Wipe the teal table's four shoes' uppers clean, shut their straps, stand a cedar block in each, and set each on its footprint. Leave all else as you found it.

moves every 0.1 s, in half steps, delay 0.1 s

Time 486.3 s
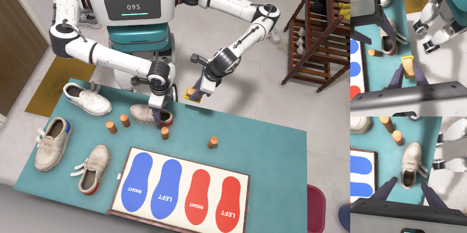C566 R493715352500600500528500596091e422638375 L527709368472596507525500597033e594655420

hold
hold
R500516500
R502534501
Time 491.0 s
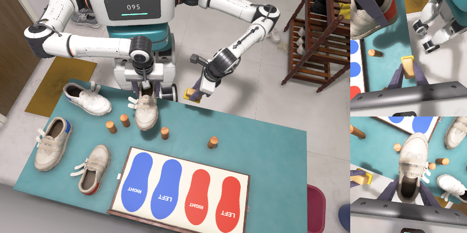C566 R480700364500600500400500493068e405637374 L527709368472596507525500597033e593655420

R481498517499422502500e479506500
R481498517499420502500e482508499
R480500516500420500500e478512499
R480508516500420500500e478514499
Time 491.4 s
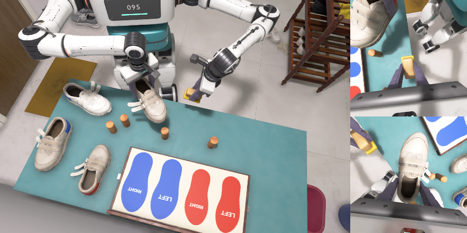C566 R475700368500600500422500438068e401638374 L527709368472596507525500597033e593655420

R481522517500424500500e480518498 L496500500
R486556513500440500500e484534496 L477500496
R489592508500460500500e490550494 L450500491
R494606503500480500500e491554495 L417502481
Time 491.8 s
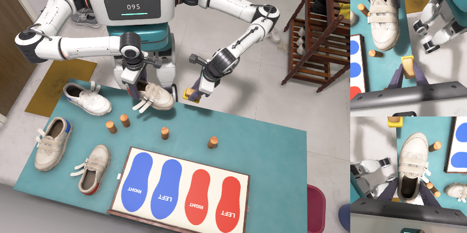C566 R471707371500600500465500406068e396643373 L525709367472596507525500597033e593655419

R499600502 L396500476
R502574501499498497500 L411500482
R502546501 L442500488499500502500
R500520500 L473500494
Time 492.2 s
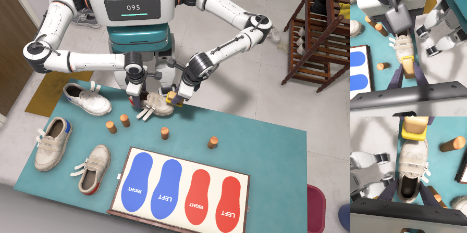C566 R470727371499600500475500403068e396654372 L506709363473596508525499597033e582655405

hold
R500498500
hold
R500500500 L499504502497500501500
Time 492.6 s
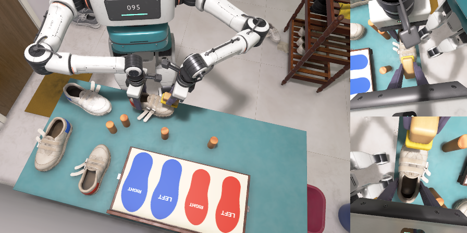C566 R471730371500600500475500403068e396656372 L502709362472596507525500597033e580655403

R500514500 L500526509484500505500
R500528500 L501548519468500507500
R502530501 L501556526460500510500e556522568
R502522501 L497554526462500511500
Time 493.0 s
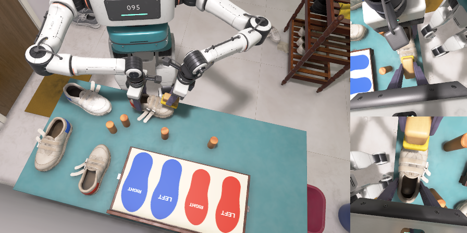C566 R470734371500600500475500403068e396657372 L502715364469595495525513596033e586658409

R500512500 L481540521477502508500
L466524515
L456514512
L466512508
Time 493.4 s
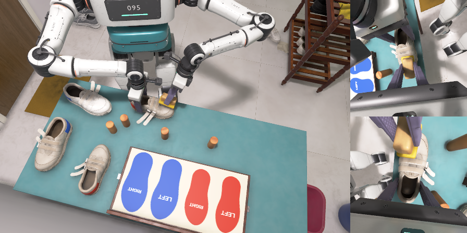C566 R471737371500600500475500403068e396659372 L500723369464591478524531592033e591662416

L511516497
L558528487
L588536478
L579534478
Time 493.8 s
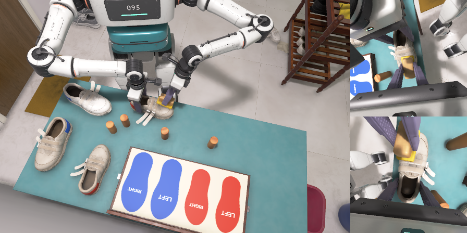C566 R470737371500600500474500403068e396659372 L500727369463590479524531592033e592664418

L516508495
L454490513
L418476520e462494437
L423476519e462494442
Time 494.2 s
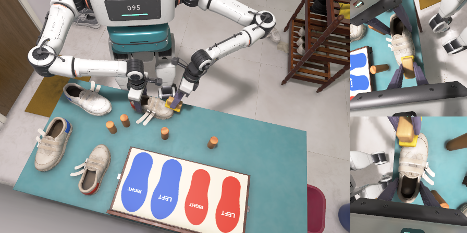C566 R470737371499600500474500403068e396659372 L504729368464591479524531592033e593664420

L482498504e490496485
L527512492
L567526483
L575528480
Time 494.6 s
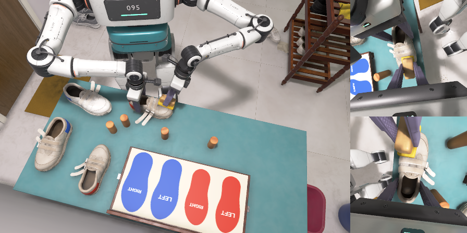C566 R469737371498600500475500403068e396659372 L499727369466591479525531592033e591663417

L518510496
L454490513
L417478522
L423476519
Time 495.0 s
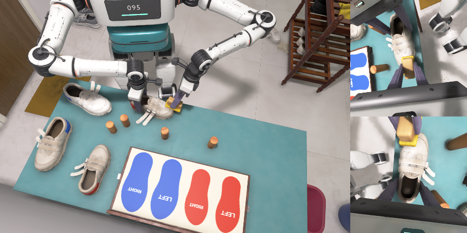C566 R470737371499600500474500403068e396659372 L504729368464591479524531592033e593664420

L482498504
L527512492
L567526483e537500560
L579530478504498500500
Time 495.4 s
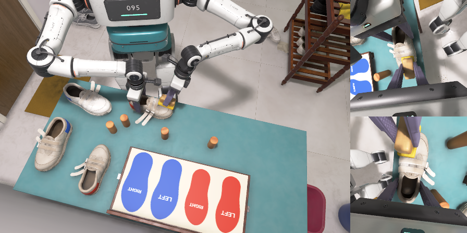C566 R470737371499600500475500403068e396659372 L500727368464591479525531592033e591664417

L526512478523498492500
L474496481539500488500
L464494487531500490500
L482502499513500493500
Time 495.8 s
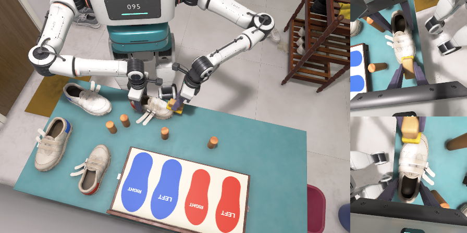C566 R470737372499600500474500404068e397659372 L507728364467594493525516595033e589663414

L496506503
hold
L493506501504500500500
L471500495524500495500
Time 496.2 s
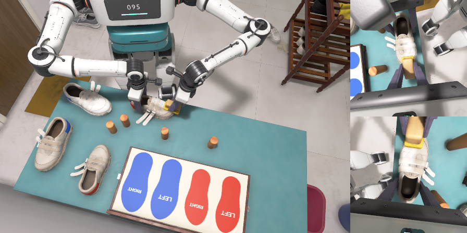C566 R470737371499600500474500403068e396659372 L505728363469595497525511596033e586662410

L445494488545500489500
L431492484553500486500
L439494486551502487500
L483506486531500497500
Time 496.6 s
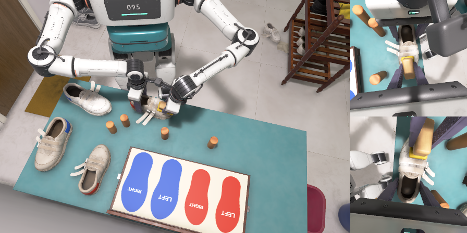C566 R470737371499600500474500403068e396659372 L498726361475595518525488596033e569661395

L532520484e500508500
L572532483502498505500e532508516
L578532484
L516514500
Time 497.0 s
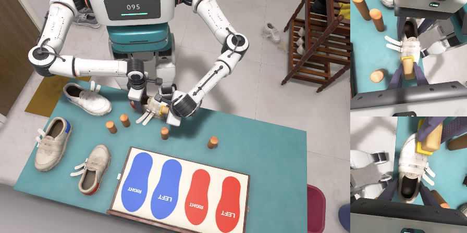C566 R470737372498600500475500403068e397659372 L502728357478591536524470592033e563662391

L454496518
L416482527
R502500497 L422482525
L482500508
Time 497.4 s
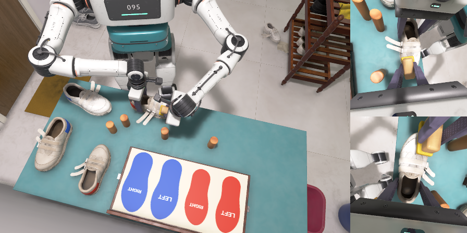C566 R470737372499600500476500403068e397659372 L497727358479591536524469592033e561662390

L531516497e521506512
L570528486e537506521
L578532484
L518514501
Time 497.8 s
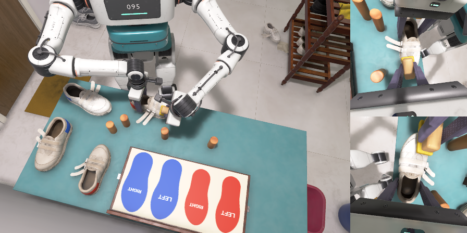C566 R470737372499600500476500403068e397658372 L502728356478591536524470592033e563662391

L454496518
L416482527
L422482525
L482500508
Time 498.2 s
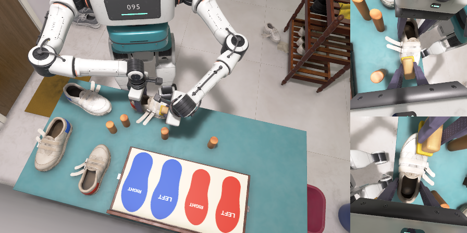C566 R470737372499600500476500403068e397659372 L500728357479591536524469592033e561662390

L531516497
L570528486e537508521
R504500497499500497523 L583530482
L553512491
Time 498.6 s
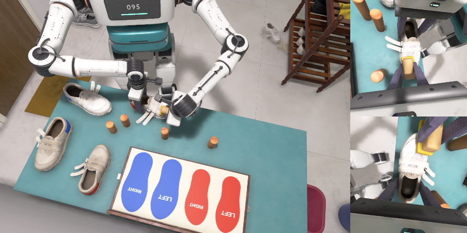C566 R470737372499600500475500403068e397659372 L502728356478591536524470592033e563663391

R502502497499502497500 L522490501
L505468503
L500454500
L500468500
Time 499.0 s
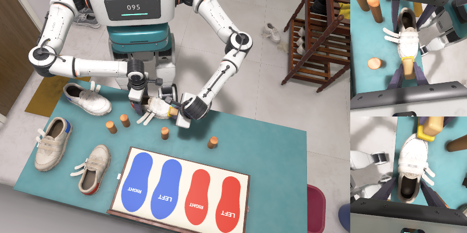C566 R471737371500600500475500403091e397659372 L509727355479591536524469592033e566661393

hold
hold
hold
hold
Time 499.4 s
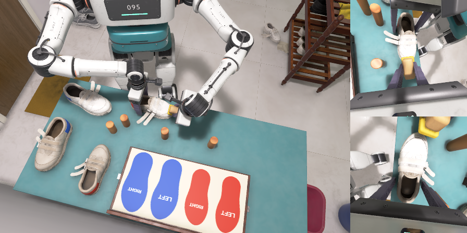C566 R471737371500600500475500403091e396659372 L509723355479591536524469592033e566660393

hold
R500482500
R498458499 L500496500
R496428500500502500500 L500480500
R489408496500506500507 L494464503498500499500
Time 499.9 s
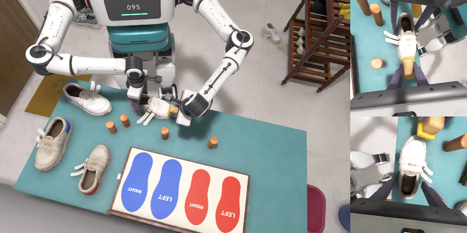C566 R470731371500600500475500403091e396657372 L509722355479591536524469592033e566660393

R459412484500520500500 L462456518491500495500
R425430470500536500500 L426460534483502490500
R401460460502550501500 L402476548479504488500e476468486
R389486456502556501500 L395494553477504487500e461468480
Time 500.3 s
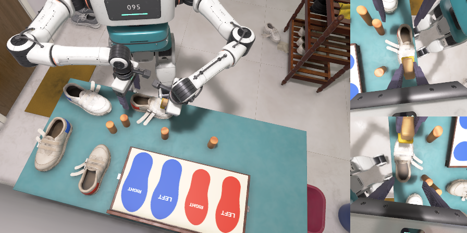C566 R459713367500600499456500410098e387648375 L498713360484595528524476594033e566655392

R384500453500558500500 L392504554477502487500
R382502452500558500500 L392506554477502487500
R382500452499558502500e423496548 L396504552476502489500
R384502453501558503500 L405504547478502490500
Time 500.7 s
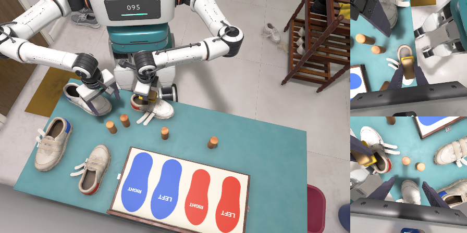C566 R434713356501600500422501438098e366648383 L475714372495599511524491597033e553649387

R384500453501558503500 L429502536486502492500
R384502453499558502500 L453502522491502495500
R385500452499558502500 L479500509
R387500453500558500500 L494500503
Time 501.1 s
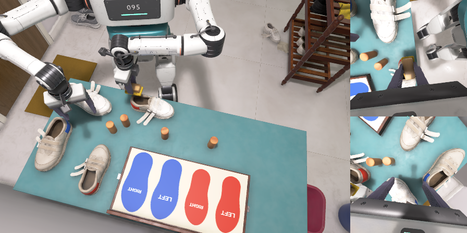C566 R409713346500600500403500477098e353649394 L461715379500600500525500597033e537645383

R390500455500556500500
R397502458499552502500
R423500470499538502500
R452500483499524502500e493496508
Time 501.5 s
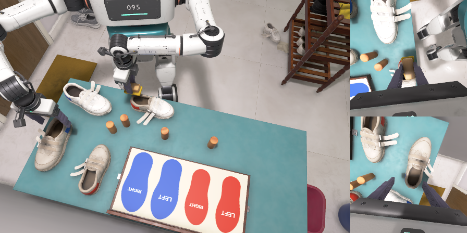C566 R385713337501600500402500518098e346651400 L461715379500600500525500597033e536645383

R480500491e499492502
R495500497499502502500
hold
hold
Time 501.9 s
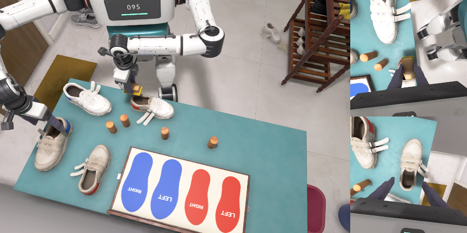C566 R381713335500600500403500524098e346650401 L461715379500600500525500597033e536646383

R500516500 L508518498500502500500
R500534500 L517536494500504500500
R500556500 L525540491
R500570500 L522530494
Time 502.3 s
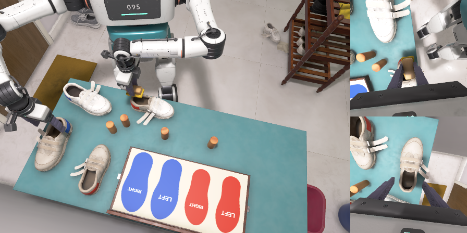C566 R381718335500600500403500524098e345651401 L463719378500600500527500596033e537648383

R500574500 L470516508e468500496
R500566500 L433510517
R498548499 L484508505499500497500
R498528499500500500460 L551506487
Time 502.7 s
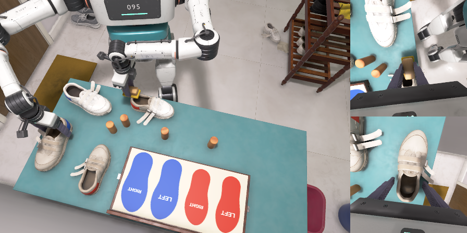C566 R381731335500600500403500524098e346656401 L458722380500600500527500596033e533649382

R503510499500500500460 L518504496
R503502499500500500460 L455508514
L485508506
L551506487
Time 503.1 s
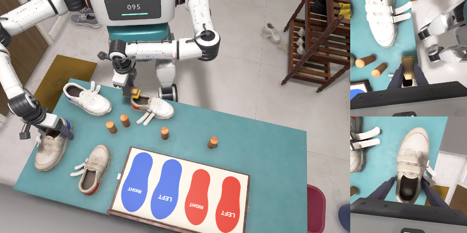C566 R382735335500600500403500524098e346657401 L458722380499600500527500596033e533649382

R503498499500500500460 L521504496e515498502
R501498498500500500490 L454508516e450498495
R497500498500500500490 L484508507e480496498
R498500499500500500490 L551506487
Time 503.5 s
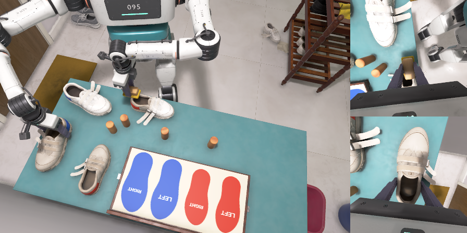C566 R382735335500600500403500524076e346657401 L458722380499600500527500596033e533649382

R504498500 L519504495
L453508515
L483508506
L551506487
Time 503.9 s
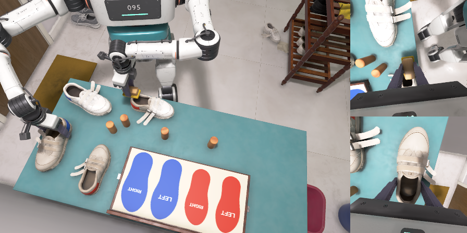C566 R381735335500600500403500524076e346658400 L457722380500600500527500596033e533649382

L521504496
L447506514
L429494499
L460480469e459484500
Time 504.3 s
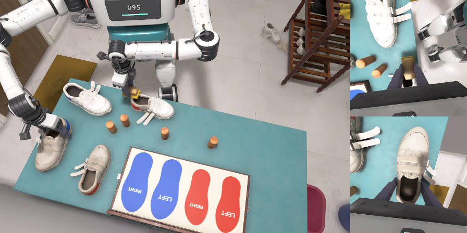C566 R381735335500600501403500524076e346658400 L455722380500600500527500596033e532650382

L484492450
L496516450
L540520458
L574508470
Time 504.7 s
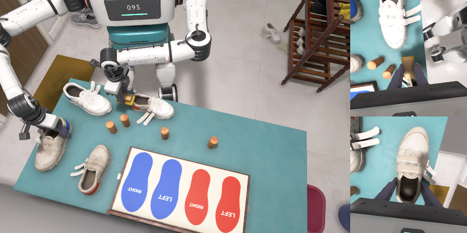C566 R381735335500600501403500524076e346657400 L452722371500600501527499596033e526649382

L522504494
L454508513
L484508505e482496499
L550504489
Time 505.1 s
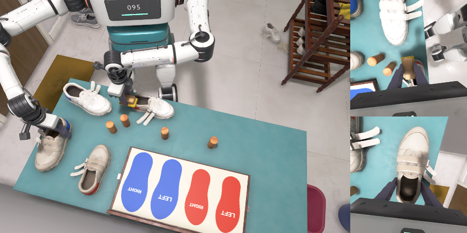C566 R381735335500600501403500524076e346657400 L454722369500600500527500596033e529650382

L520504497
L454508516
L483508506
L549506486
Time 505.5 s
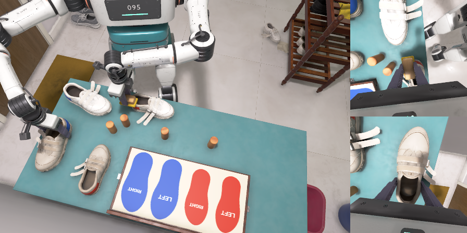C566 R381735335500600501403500524076e346657400 L454722369500600500527500596033e529650382

L519504495
R503498499499500502500 L455508514e455500498
L484508507e487496499
L548506488e546498503
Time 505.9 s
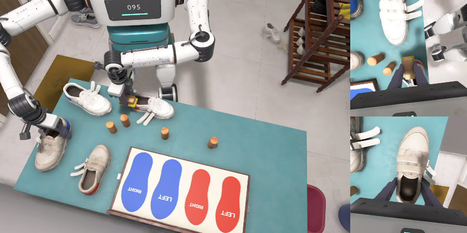C566 R381735335500600501403500524076e346657400 L454722369500600500527500596033e529650382

L518504496e518504501
L455508514e455504498
L485508506e487500499
L556506486e557500504
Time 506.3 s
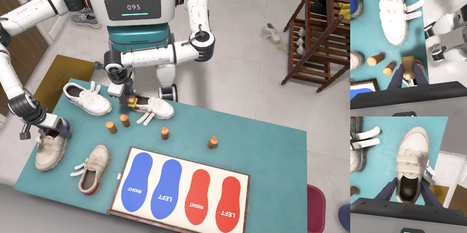C566 R382735335500600501403499524076e346657400 L455722369500600501527500596033e529650382

L567504483
L532508493
hold
hold
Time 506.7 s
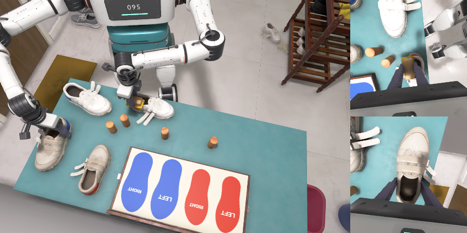C566 R381735336500600500403500524076e346657400 L463721366498600501527500596033e537650383

hold
hold
hold
R501480498 L504492500
R501456498 L506468501
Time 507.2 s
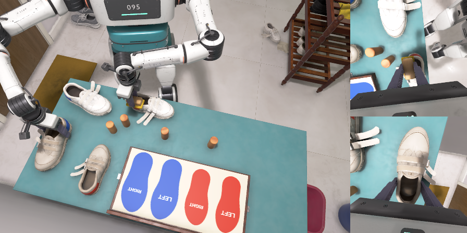C566 R381735336500600500403500524076e346657401 L463721366499600500527500596033e537649383

R500422500 L504428500
R505398503 L514404496502502501500
R532398509498490499500e505462496 L540408486503506506500e547462515
R561412518500476500500e514464487 L571422476508510511500e573474520
